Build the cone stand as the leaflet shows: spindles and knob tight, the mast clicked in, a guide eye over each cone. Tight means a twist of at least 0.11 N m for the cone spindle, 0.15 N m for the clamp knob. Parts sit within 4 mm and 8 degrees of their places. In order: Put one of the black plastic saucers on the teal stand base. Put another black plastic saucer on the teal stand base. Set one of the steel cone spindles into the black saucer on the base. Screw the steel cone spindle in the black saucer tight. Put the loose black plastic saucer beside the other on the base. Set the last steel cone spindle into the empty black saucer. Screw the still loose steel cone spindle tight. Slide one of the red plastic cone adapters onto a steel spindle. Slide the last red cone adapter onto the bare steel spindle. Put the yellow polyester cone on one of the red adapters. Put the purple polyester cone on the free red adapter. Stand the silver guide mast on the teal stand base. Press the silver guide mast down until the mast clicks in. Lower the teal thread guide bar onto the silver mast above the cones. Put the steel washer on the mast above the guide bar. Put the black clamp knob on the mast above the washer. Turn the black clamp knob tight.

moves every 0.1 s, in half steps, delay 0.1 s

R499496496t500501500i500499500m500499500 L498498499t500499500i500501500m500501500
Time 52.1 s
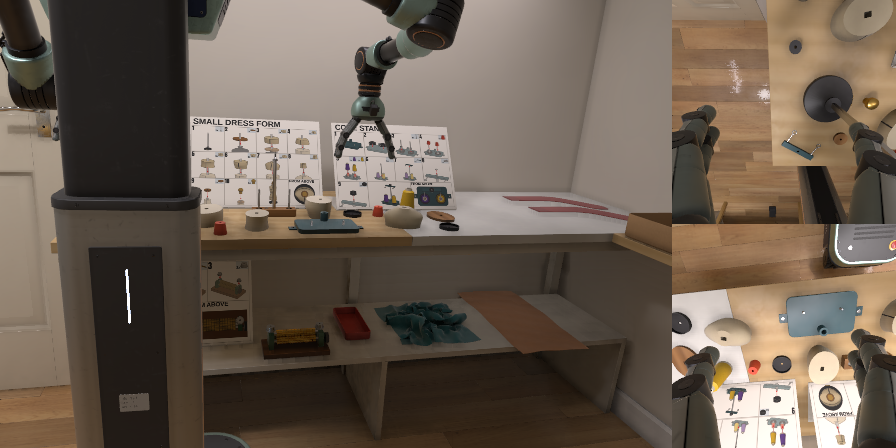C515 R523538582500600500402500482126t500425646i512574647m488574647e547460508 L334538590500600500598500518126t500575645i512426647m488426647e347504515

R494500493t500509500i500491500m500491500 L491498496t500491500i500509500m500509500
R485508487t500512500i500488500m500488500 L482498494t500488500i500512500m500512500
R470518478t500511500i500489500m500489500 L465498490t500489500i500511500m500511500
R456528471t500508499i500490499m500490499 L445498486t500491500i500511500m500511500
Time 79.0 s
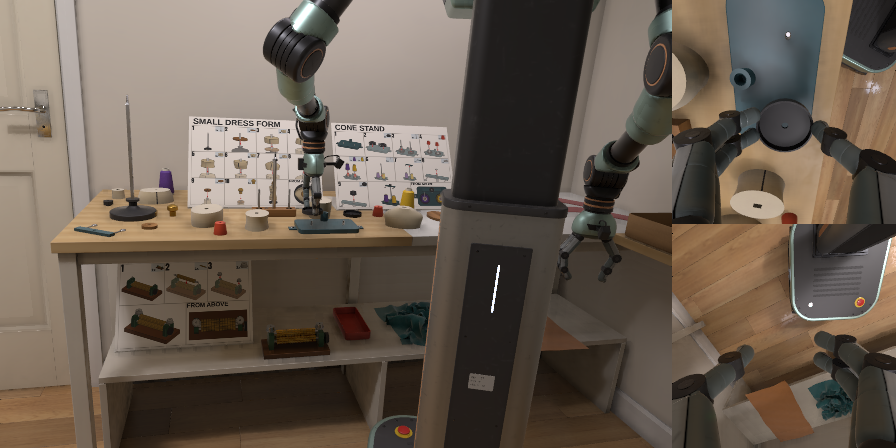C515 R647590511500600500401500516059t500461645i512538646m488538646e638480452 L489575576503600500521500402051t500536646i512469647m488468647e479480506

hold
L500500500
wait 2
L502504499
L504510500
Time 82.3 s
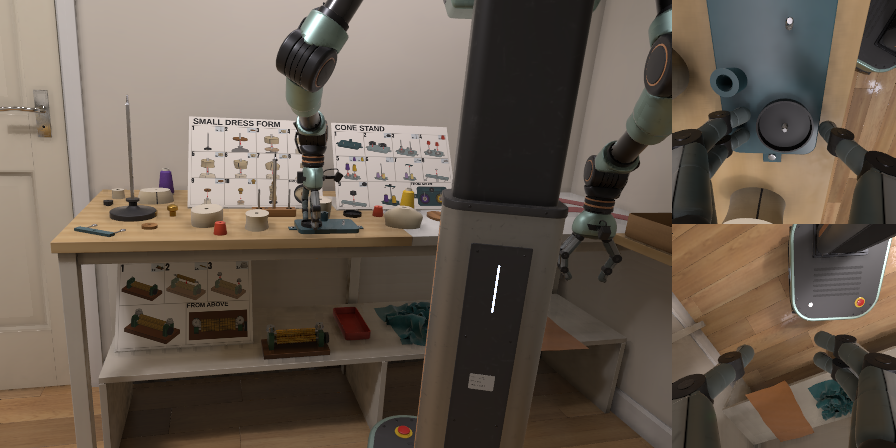C515 R648590511500600500401500516059t500461645i512538646m488538646e638480452 L489584576503600501521500402070t500543646i512458647m488455646e485484508

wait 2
Li500501500m500499500
Lm500501500
hold
L500496500i500501500m500501500
L500490500t500504500i500497500m500498500
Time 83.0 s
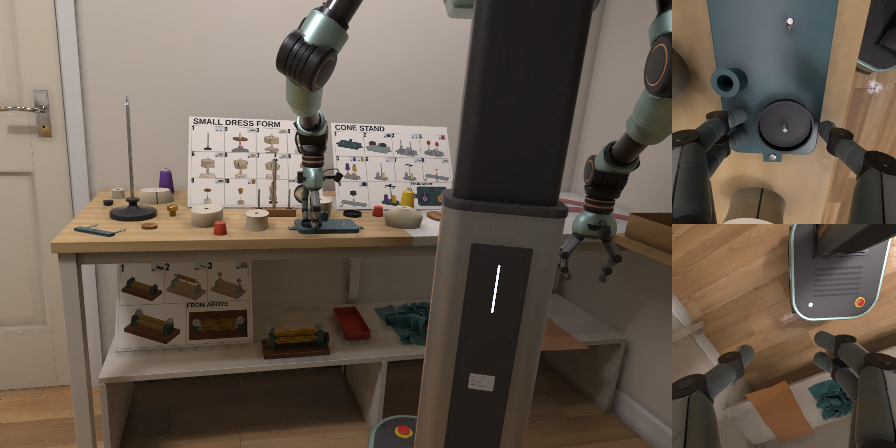C515 R648590511500600500401500516059t500461645i512538646m488538646e638480452 L489584576503600501521500402070t500543646i512457647m488455647e485484508

L500476500500502500500m500499500
L501460502500504500500
L508438509500514500500i500499500
L516426518501526502500
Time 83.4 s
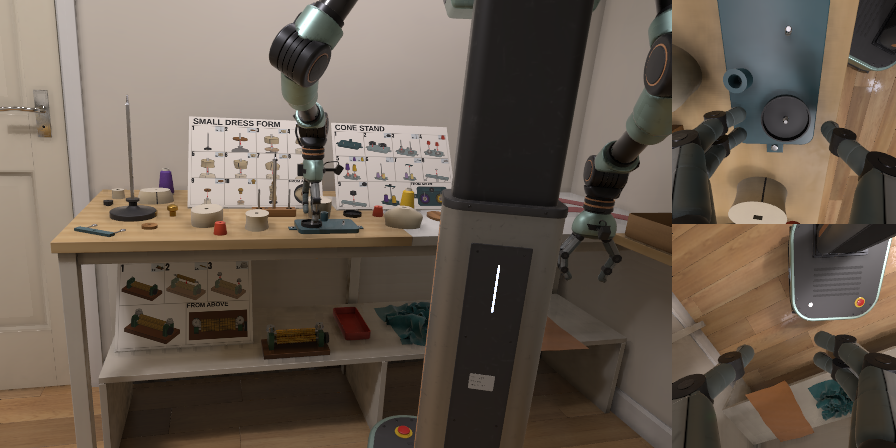C515 R647590511500600500401500516059t500461645i512538646m488538646e638480452 L490576576503600500516500401075t500547646i512455647m488454647e480480506

L535442544501534502500
L551468567499536503500
L555486586499534503500
L551496591501534502500
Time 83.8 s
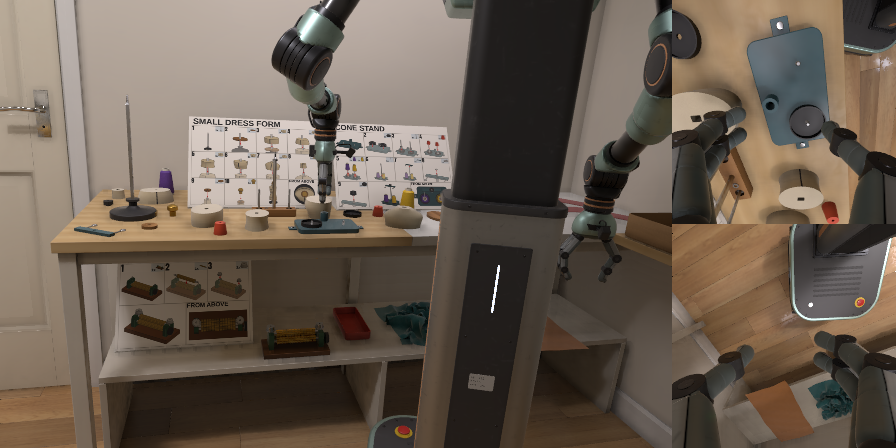C515 R647590511500600500401500516059t500461645i512538646m488538646e638480452 L499567590501600501490501400076t500547646i512455647m488454647e487486514

L553500589500536500500
L558502586499536503500
L562506581501536502500
L566510576501534502500
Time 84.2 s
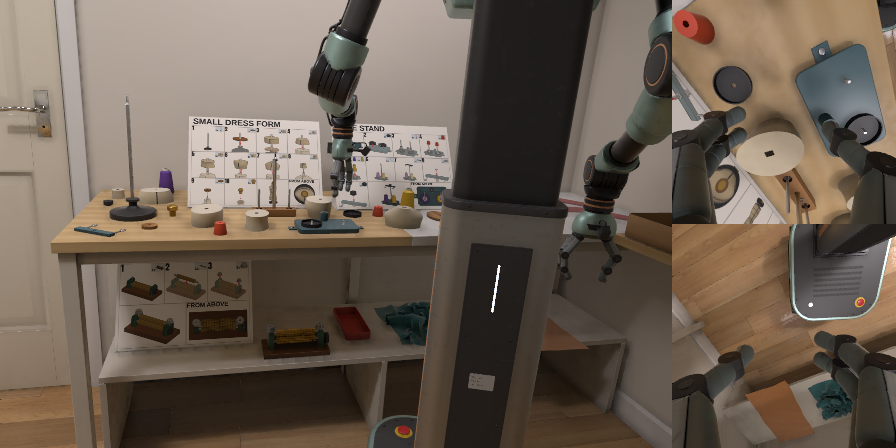C515 R648590511500600500401500516059t500461645i512538646m488538646e638480452 L511568608501600500464500407076t500547646i512455647m488454647e504493531

L551520564501530502500
L533526550501524502500
L516524532501516502500
L506516517500510500500
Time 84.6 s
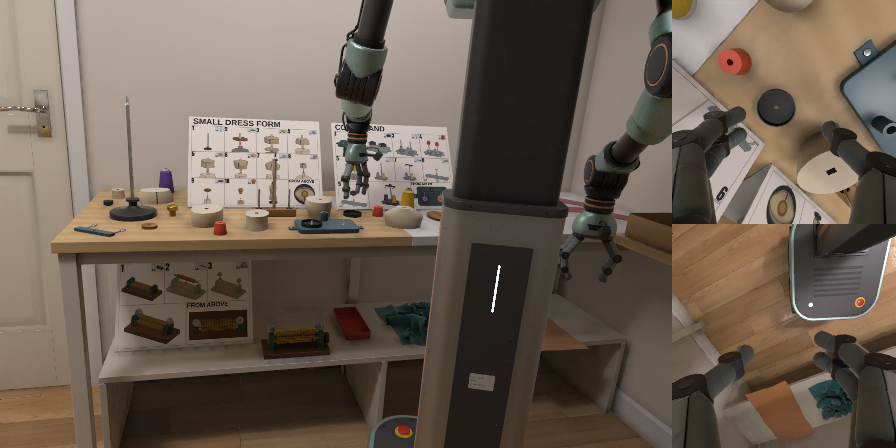C515 R648590511500600500401500516059t500461645i512538646m488538646e638480452 L520574620500600500447500415075t500547646i512455647m488454647e515492544

hold
L500500500
L499498498503500501500
hold
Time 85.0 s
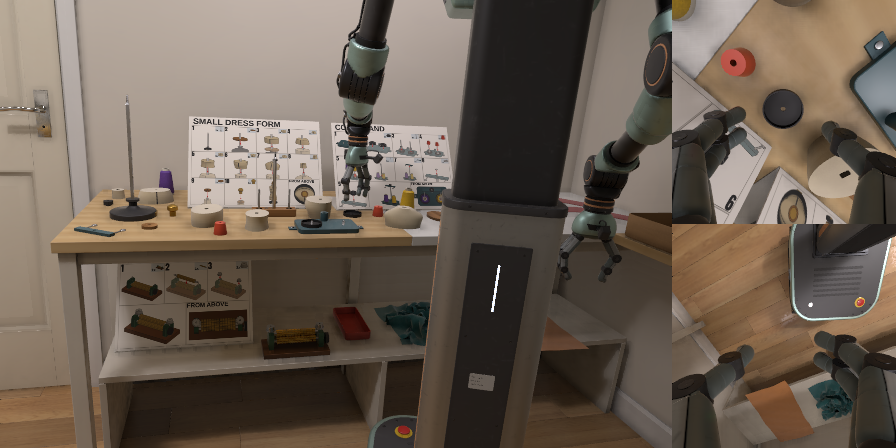C515 R648590511500600500401500516059t500461645i512538646m488538646e638480452 L520575621500600500446500416076t500547646i512455647m488454647e515492546

hold
L500506500
L499514498
L497524499
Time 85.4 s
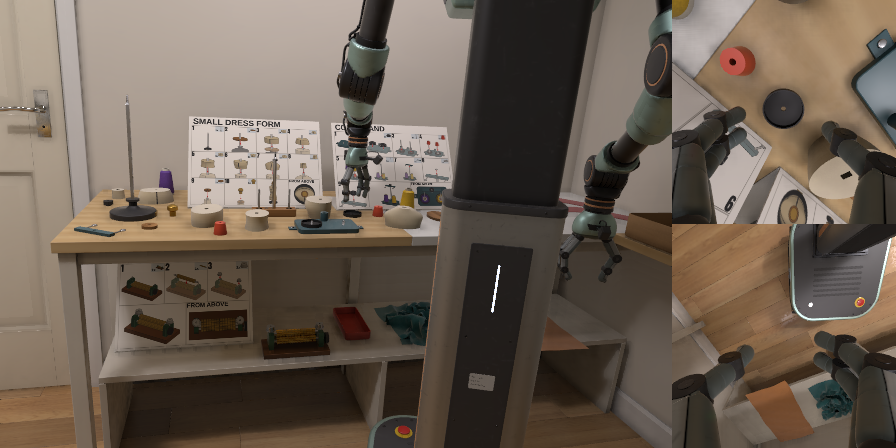C515 R648590511500600500401500516059t500461645i512538646m488538646e638480452 L519576621500600500446500416075t500547646i512455647m488454647e516492546

L497534499
L498540501
L499538498
L499530498500500500500
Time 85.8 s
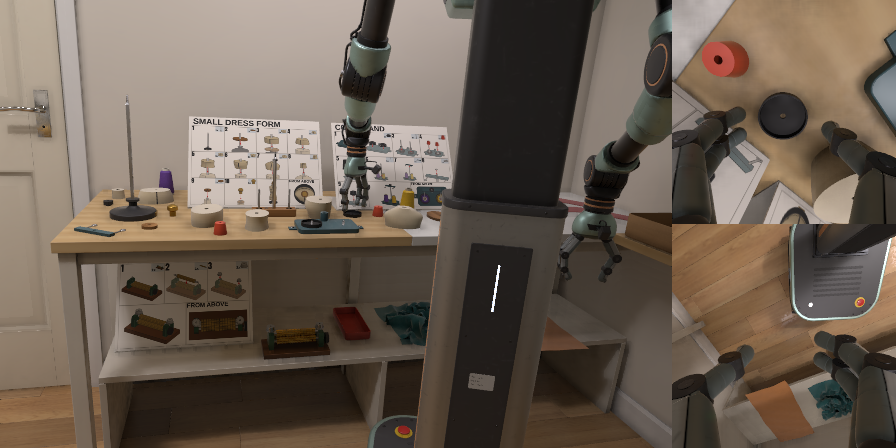C515 R648590511500600500401500516059t500461645i512538646m488538646e638480452 L519585621500600500446500416076t500547646i512455647m488454647e517490550

L501520497
L500510500
L499506498
hold
